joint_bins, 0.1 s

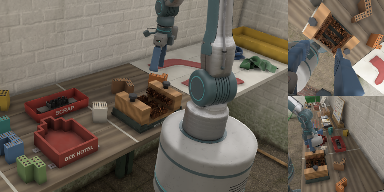R joints 17 6 129 0 45 135, 391 -109 247, 0 0 -100, 47 -88 0, 70. Torso joints 247. Base. Camera -560 900 843, 62 -62 -48, -66 -75 11

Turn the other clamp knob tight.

124 126 127 127 132 120 199 128 128 128 128
